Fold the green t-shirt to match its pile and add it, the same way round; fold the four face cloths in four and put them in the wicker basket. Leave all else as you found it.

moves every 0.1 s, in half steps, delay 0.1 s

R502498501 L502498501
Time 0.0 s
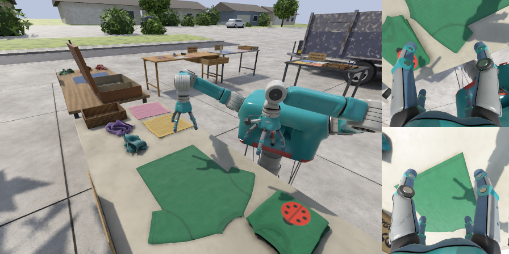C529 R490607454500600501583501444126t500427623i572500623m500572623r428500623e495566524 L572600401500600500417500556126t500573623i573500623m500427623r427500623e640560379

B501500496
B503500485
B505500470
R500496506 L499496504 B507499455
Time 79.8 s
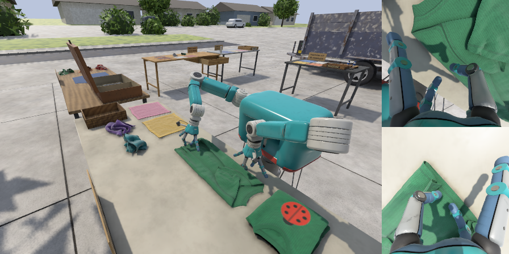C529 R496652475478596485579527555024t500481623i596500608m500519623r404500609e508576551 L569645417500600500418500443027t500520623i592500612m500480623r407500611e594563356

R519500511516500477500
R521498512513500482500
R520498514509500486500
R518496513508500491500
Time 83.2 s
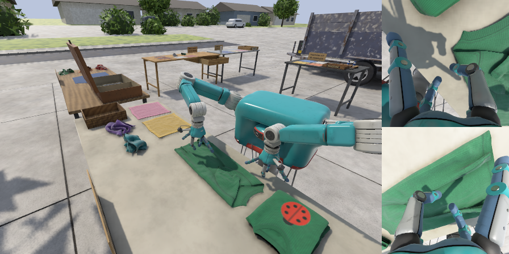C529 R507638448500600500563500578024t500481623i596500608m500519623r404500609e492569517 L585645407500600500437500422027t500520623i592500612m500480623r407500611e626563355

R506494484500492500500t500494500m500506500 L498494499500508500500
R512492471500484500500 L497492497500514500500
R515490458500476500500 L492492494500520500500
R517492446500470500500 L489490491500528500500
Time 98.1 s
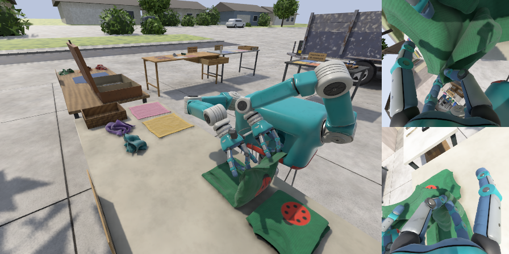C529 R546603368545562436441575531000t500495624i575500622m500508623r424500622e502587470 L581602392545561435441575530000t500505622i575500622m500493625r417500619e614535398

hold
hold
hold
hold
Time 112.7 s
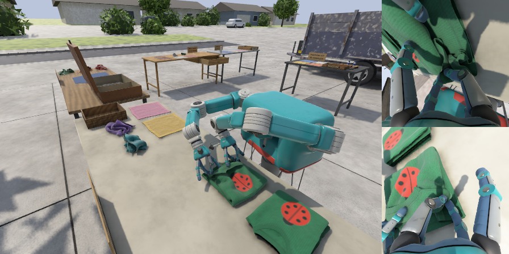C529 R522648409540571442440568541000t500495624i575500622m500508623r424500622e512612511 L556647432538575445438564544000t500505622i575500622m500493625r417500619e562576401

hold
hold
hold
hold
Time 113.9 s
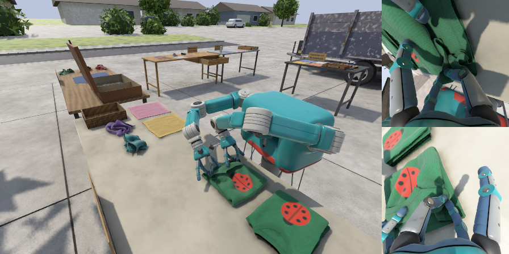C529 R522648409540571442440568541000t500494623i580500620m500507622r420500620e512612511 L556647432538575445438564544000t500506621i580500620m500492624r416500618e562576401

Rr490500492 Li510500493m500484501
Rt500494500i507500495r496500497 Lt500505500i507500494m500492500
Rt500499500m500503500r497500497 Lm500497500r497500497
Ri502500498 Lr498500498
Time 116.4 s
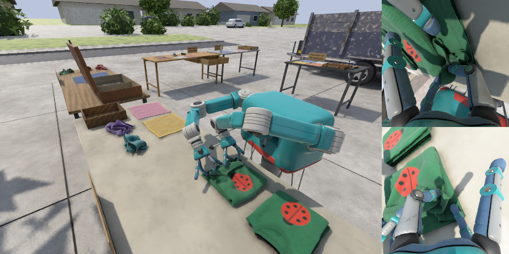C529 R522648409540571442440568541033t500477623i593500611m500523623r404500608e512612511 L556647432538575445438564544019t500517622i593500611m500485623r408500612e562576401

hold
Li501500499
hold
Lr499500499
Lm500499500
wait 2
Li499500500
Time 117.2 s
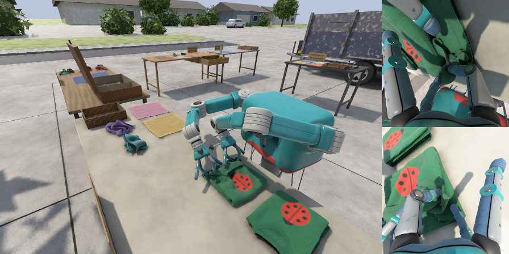C529 R522648409540571442440568541033t500477623i593500611m500523623r404500608e512612511 L556647432538575445438564544019t500517622i595500610m500484623r406500610e562576401

hold
hold
Li501500500
hold
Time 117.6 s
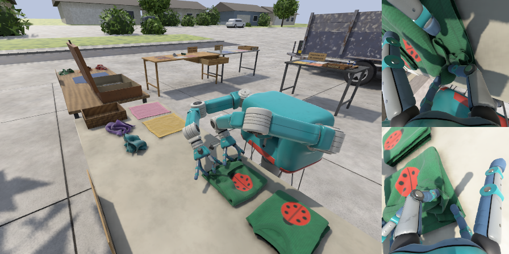C529 R522648409540571442440568541033t500477623i593500611m500523623r404500608e512612511 L556647432538575445438564544020t500517622i593500610m500484623r406500610e562576401

hold
hold
hold
Li500500499
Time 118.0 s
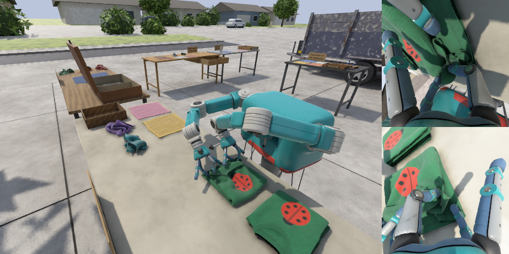C529 R522648409540571442440568541033t500477623i593500611m500523623r404500608e512612511 L556647432538575445438564544020t500517622i595500610m500484623r406500610e562576401

hold
hold
hold
hold
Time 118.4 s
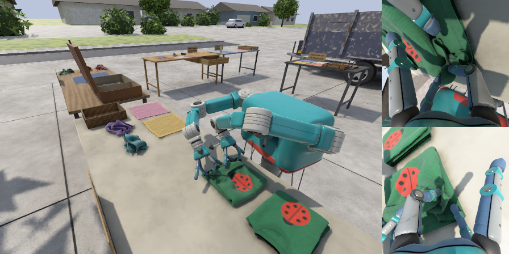C529 R522648409540571442440568541033t500477623i593500611m500523623r404500608e512612511 L556647432538575445438564544020t500517622i592500612m500484623r406500610e562576401

hold
hold
hold
hold
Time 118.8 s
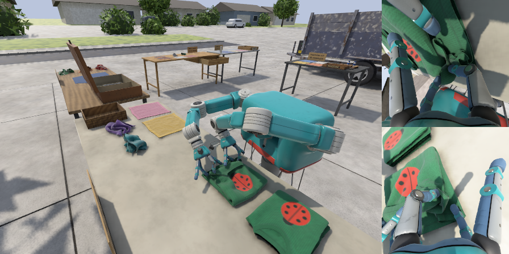C529 R522648409540571442440568541033t500477623i593500611m500523623r404500608e512612511 L556647432538575445438564544020t500517622i591500613m500484623r406500610e562576401

hold
hold
hold
hold
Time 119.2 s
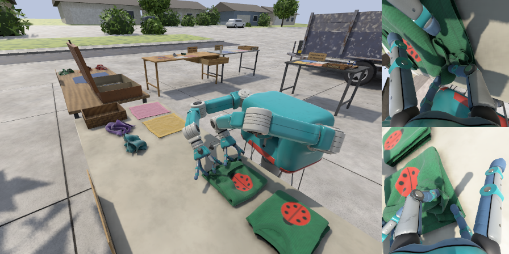C529 R522648409540571442440568541033t500477623i593500611m500523623r404500608e512612511 L556647432538575445438564544020t500517622i591500613m500484623r406500610e562576401

hold
hold
hold
hold
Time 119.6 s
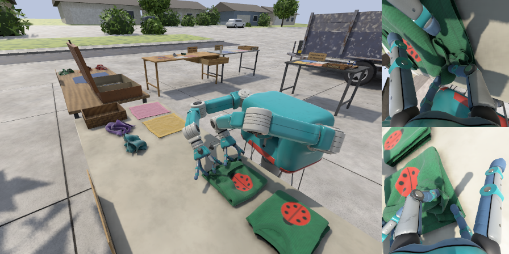C529 R522648409540571442440568541033t500477623i593500611m500523623r404500608e512612511 L556647432538575445438564544020t500517622i591500613m500484623r406500610e562576401

hold
hold
hold
hold
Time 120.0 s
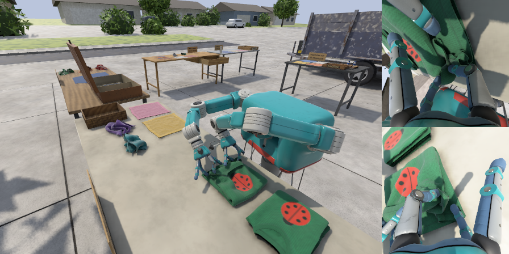C529 R522648409540571442440568541033t500477623i593500611m500523623r404500608e512612511 L556647432538575445438564544020t500517622i591500613m500484623r406500610e562576401

hold
hold
hold
hold
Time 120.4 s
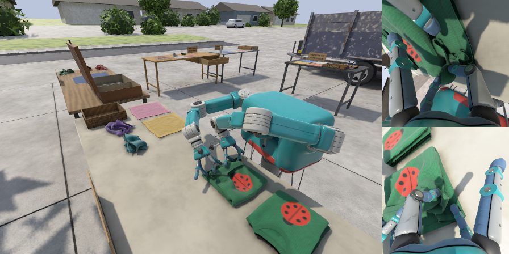C529 R522648409540571442440568541033t500477623i593500611m500523623r404500608e512612511 L556647432538575445438564544020t500517622i591500613m500484623r406500610e562576401

hold
hold
hold
hold
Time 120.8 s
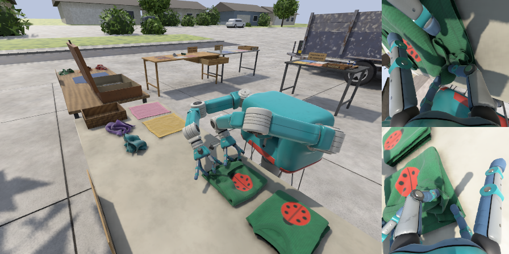C529 R522648409540571442440568541033t500477623i593500611m500523623r404500608e512612511 L556647432538575445438564544020t500517622i591500613m500484623r406500610e562576401

hold
hold
hold
hold
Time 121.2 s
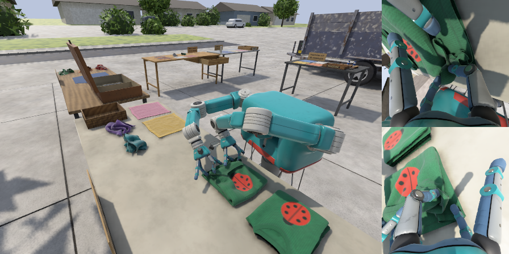C529 R522648409540571442440568541033t500477623i593500611m500523623r404500608e512612511 L556647432538575445438564544020t500517622i591500613m500484623r406500610e562576401

hold
hold
hold
hold
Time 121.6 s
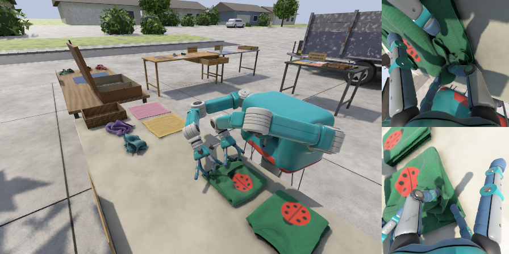C529 R522648409540571442440568541033t500477623i593500611m500523623r404500608e512612511 L556647432538575445438564544020t500517622i591500613m500484623r406500610e562576401

hold
hold
hold
R503498500503500503500 L503498500502500501500
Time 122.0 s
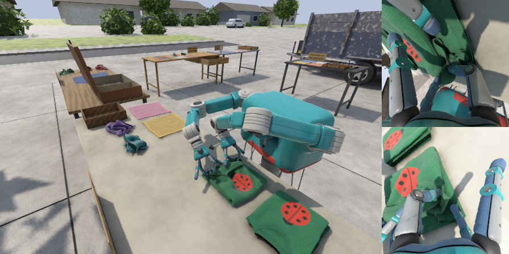C529 R522648409540571442440568541033t500477623i593500611m500523623r404500608e512612511 L556647432538575445438564544020t500517622i591500613m500484623r406500610e562576401

R504498498506500505500 L503498497505500504500
R505496497512498510500 L501496496511498509500
R505496497518498515500 L502496494517498514500
R507496495523496519500 L502496494520498517500
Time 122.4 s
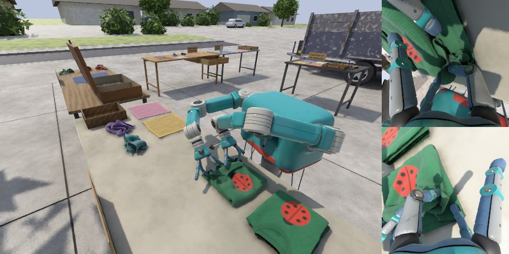C529 R522648409538575446437564544033t500477623i593500611m500523623r404500608e512609509 L556647432536578449435561546020t500517622i591500613m500484623r406500610e562574399

R508496496527496520500 L501496496523496519500
R507496498527498520500 L501498496523496519500
R504496498526498522500 L503498497524496518500
R502498501526496522500 L503498500524498518500
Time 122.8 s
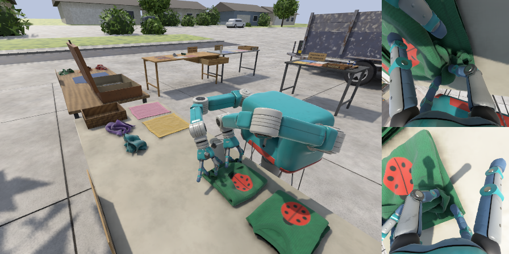C529 R523648408527589462428544553032t500477623i593500611m500523623r404500608e514600501 L556647431525589463427543553020t500517622i591500613m500484623r406500610e565570388

R500498503524498518500 L502500501524498518500
R498500506523500516500 L496502507523498516500t500506501m500494501r498500498
R494504510523500516500 L493502512523500516500m500493501
R491504516523500516500 L490504515523500516500m500493500e511498475
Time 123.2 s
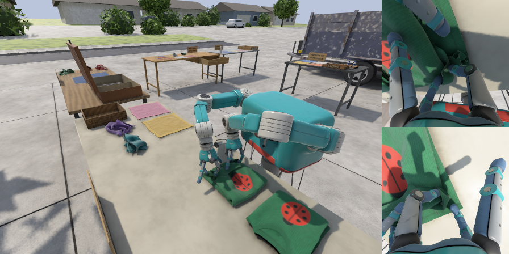C529 R522648409514597480422523558032t500477623i593500611m500523623r404500608e519593492 L555648432514597481422523558022t500518623i591500613m500483623r405500610e568569378

R489504519521500515500 L489504517521500515500m500495500e508502478
R488504521517500511500 L488504521517500511500e502506488
R486504522512500507500 L486504522510500506500
R482502527506500505500 L482504527506500505500
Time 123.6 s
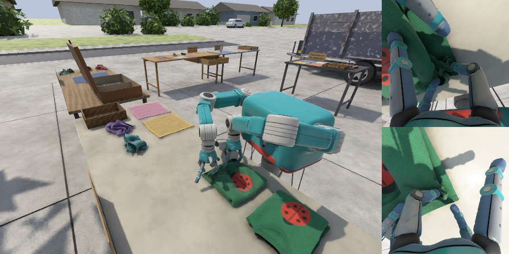C529 R519650413503600495420506560032t500477623i593500611m500523623r404500608e522590488 L552649436503600496421505560034t500522623i591500613m500475623r404500608e570569373

R480502530503500503500 L480504530
R480502533503500503500 L480502533503500503500m500501500
R480500533 L480500533
R480498530502500501500 L479498532m500502500
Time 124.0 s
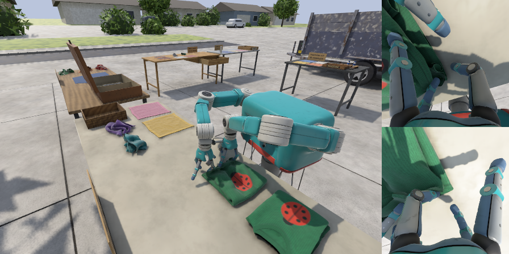C529 R515651420501600499420501560032t500477623i593500611m500523623r404500608e519589492 L548650442501600499420501561034t500522623i591500613m500475623r404500608e568571378

R480498530 L480498530m500502500
R481498529 L482498527502500501500
R485496524 L485496524
R489494519 L489494519
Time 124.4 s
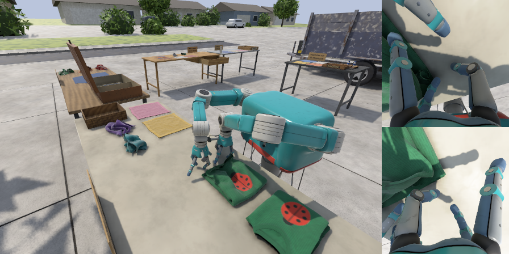C529 R510651426500600500420500561032t500477623i593500611m500523623r404500608e516589498 L543650449500600500420500561033t500522623i591500613m500477623r404500608e565573384

R493490515 L493490515
R494482510 L495484512
R495476509 L495476509
R496470507 L496470507
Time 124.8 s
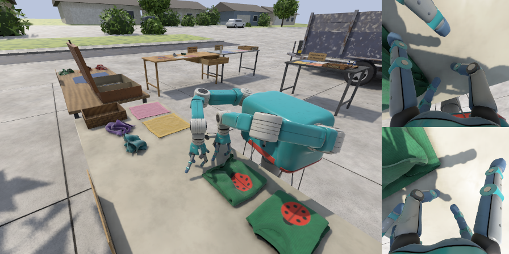C529 R508650430500600500420500560032t500477623i593500611m500523623r404500608e515588501 L541649452500600500421500561032t500522623i591500613m500477623r404500608e564573387

R496466507 L496466507
R499464504 L496466505
R500466503 L499468502
R502476501 L502476501
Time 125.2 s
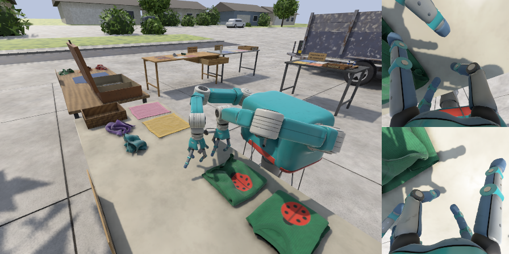C529 R507643431500600500420500561032t500477623i593500611m500523623r404500608e515585503 L540642453500600500421500561032t500522623i591500613m500477623r404500608e565570388

R502484501 L502484501
L502490501
hold
hold
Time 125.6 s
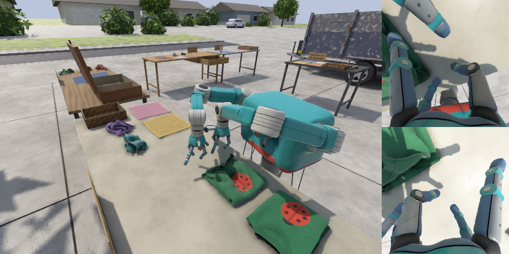C529 R507640431500600500420500561032t500477623i593500611m500523623r404500608e515583503 L540639454500600500420500561032t500522623i591500613m500477623r404500608e566569388

hold
hold
L504492495
L509486489
L515476479
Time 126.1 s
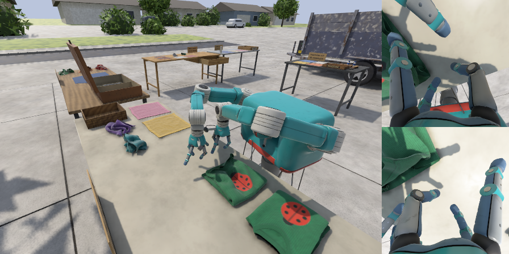C529 R507640431500600500420500561032t500477623i593500611m500523623r404500608e515583503 L540638453500600500420500561032t500522623i591500613m500477623r404500608e566569387

R502496501 L519466469
L523458454
L529452441
L532454430
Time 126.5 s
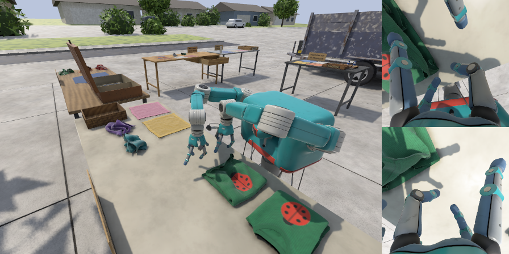C529 R507640431500600500420500561032t500477623i593500611m500523623r404500608e515583503 L544632446500600500420500561032t500522623i591500613m500477623r404500608e570564380

L533460423500502500500
L531466416498506499500e555484426
L529470412498508499500e559490427
L527474405500508500500e564498423
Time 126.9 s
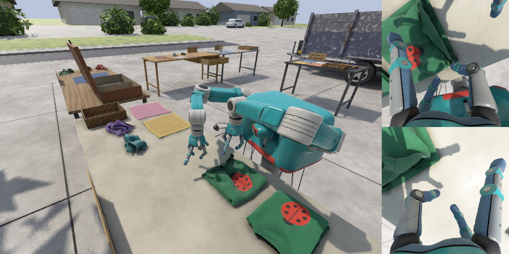C529 R507640431500600500420500561032t500477623i593500611m500523623r404500608e515583503 L550624429500600500422499562032t500522623i591500613m500477623r404500608e580560364

L523476402500510500500
L518482400498510499500
L516486401498510499500
L514490402500508500500
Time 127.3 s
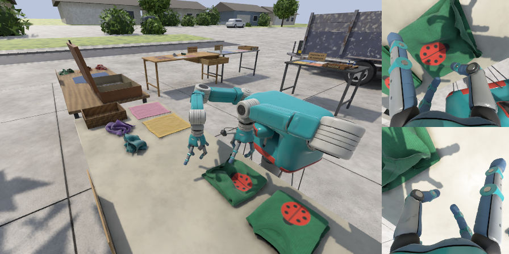C529 R507640431500600500420500561032t500477623i593500611m500523623r404500608e515583503 L555619408500600500426500568032t500522623i591500613m500477623r404500608e595561347

L514492402500508500500
L510496401500508500500
L504500402500508500500e563516469
L503504409498508499500e553512477
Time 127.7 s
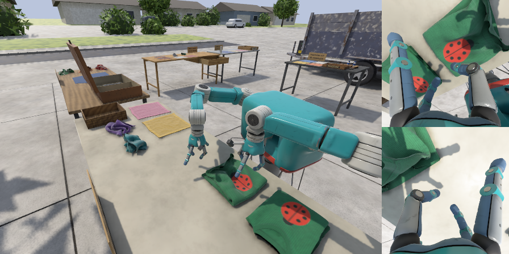C529 R507640431500600500420500561032t500477623i593500611m500523623r404500608e515583503 L557618386500600501431499572032t500522623i591500613m500477623r404500608e610566336

L501504418497508500500
L500506432499506502500
L498506446500504500500
L498502465
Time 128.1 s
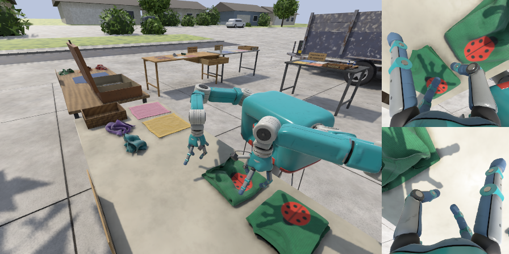C529 R507640431500600500420500561032t500477623i593500611m500523623r404500608e515583503 L557619367500600500435500576032t500522623i591500613m500477623r404500608e620569332

L500500479500502500500
hold
L501498498
hold
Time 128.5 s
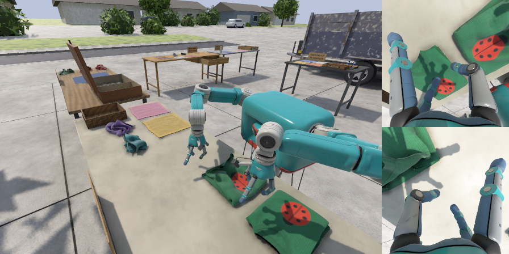C529 R507640431500600500420500561032t500477623i593500611m500523623r404500608e515583503 L557620362500600501436500577032t500522623i591500613m500477623r404500608e622570331

hold
R506494500500496500500t500491500m500509500
R510490498500494500500t500483500m500517500
R517482499500488500500t500478500m500522500
R524474497500482500500
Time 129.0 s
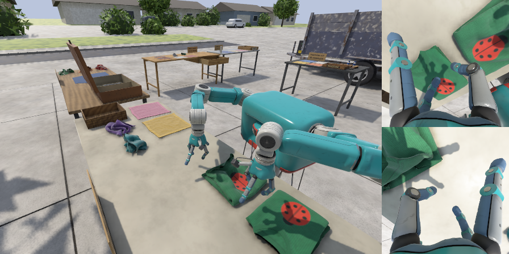C529 R508639431500600500418500558054t500466623i593500611m500533623r404500608e515583503 L557620362500600500436500577032t500522623i591500613m500477623r404500608e622570331

R531470494500478500500m500510500
R536470494500474500500e508478494
R535472493500472500500
R535476490500472500500
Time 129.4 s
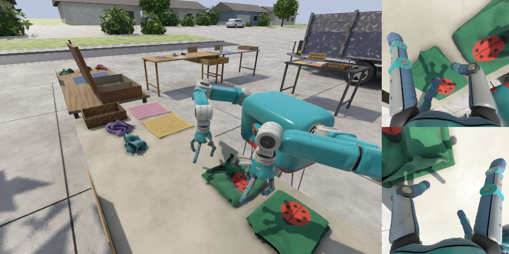C529 R514633430500600500409500542079t500454623i593500611m500546623r404500608e516579502 L557620362500600500436500577032t500522623i591500613m500477623r404500608e622570331

R536484488500472500500
R534490487499472502500
R534494487500472500500
R533496486500474500500
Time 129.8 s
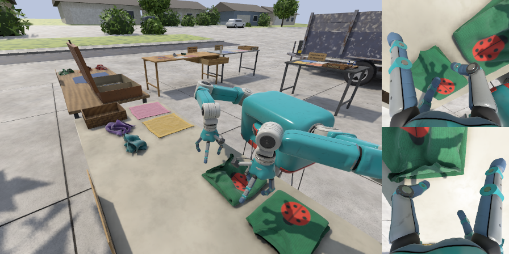C529 R522630427500600500402500522079t500454623i593500611m500546623r404500608e518577500 L557620362500600500436500577032t500522623i591500613m500477623r404500608e622570331

R533498483500474500500
R535500480500472500500
R535500480500472500500
R535498480500472500500
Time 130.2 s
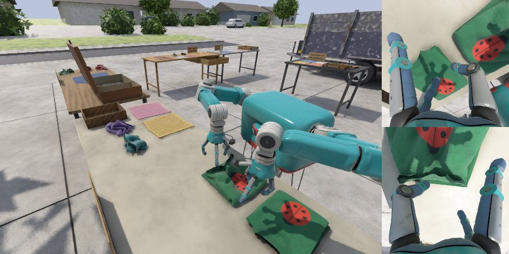C529 R529631423500600500400500501079t500454623i593500611m500546623r404500608e520577495 L557620362500600500436500577032t500522623i591500613m500477623r404500608e622570331

R534498481500474500500
R534500481500474500500
R532502480499472502500
R531502482499472502500
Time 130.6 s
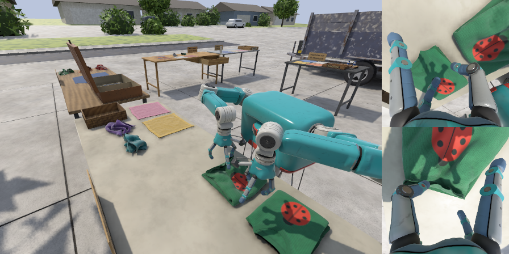C529 R536631418500600500402500480079t500454623i593500611m500546623r404500608e523578490 L557620362500600500436500577032t500522623i591500613m500477623r404500608e622570331

R531504482500472500500
R530504483500474500500
R527508486500474500500
R526514488500472500500
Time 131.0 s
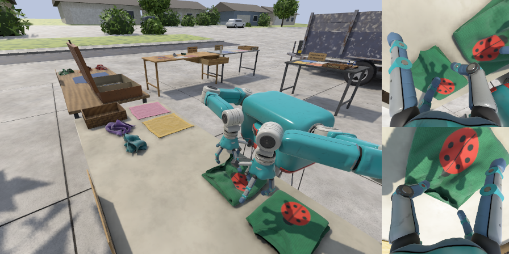C529 R542632414500600500408500460079t500454623i593500611m500546623r404500608e526579485 L557620362500600500436500577032t500522623i591500613m500477623r404500608e622570331

R522530490500476500500
R516544493500480500500
R513538497500486500500
R508522499500492500500
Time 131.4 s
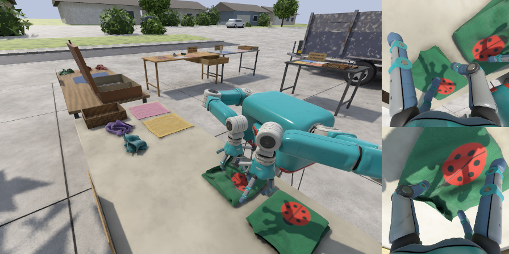C529 R546640412500600500416500445079t500454623i593500611m500546623r404500608e527583482 L557620362500600500436500577032t500522623i591500613m500477623r404500608e622570331

R506508500
hold
hold
R500500503
R500506506
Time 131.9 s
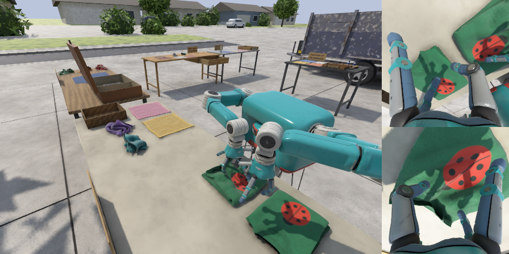C529 R547642412500600500418500443079t500454623i593500611m500546623r404500608e527585481 L557620362500600500436500577032t500522623i591500613m500477623r404500608e622570331

R501512511
R499516517
R496516520
R493514520
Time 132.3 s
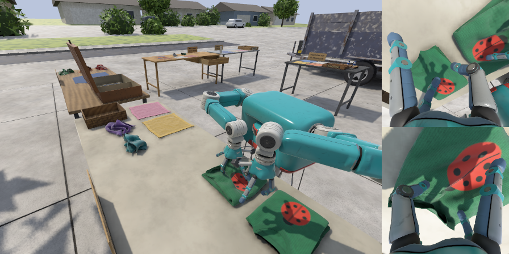C529 R547646415500600500418500443079t500454623i593500611m500546623r404500608e525586483 L557620362500600500436500577032t500522623i591500613m500477623r404500608e622570331

R489510522
R487506525
R484502528
R482500527
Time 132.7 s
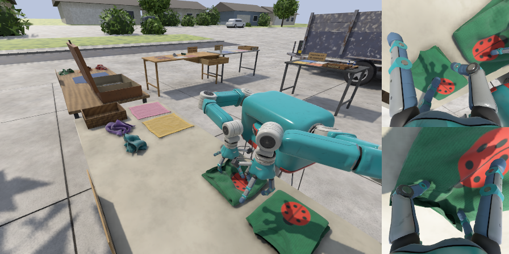C529 R544648420500600500418500443079t500454623i593500611m500546623r404500608e522588488 L557620362500600500436500577032t500522623i591500613m500477623r404500608e622570331

R484502526
R484504526
R484504526
R484504526
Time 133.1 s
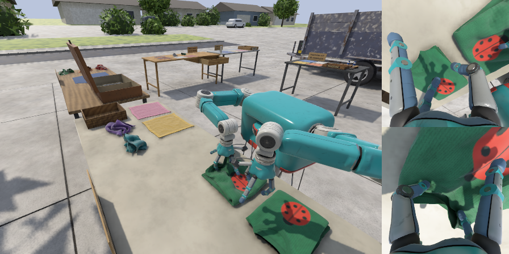C529 R540649426500600500418500443079t500454623i593500611m500546623r404500608e518588493 L557620362500600500436500577032t500522623i591500613m500477623r404500608e622570331

R484504526
R484504526
R482504527
R482502527
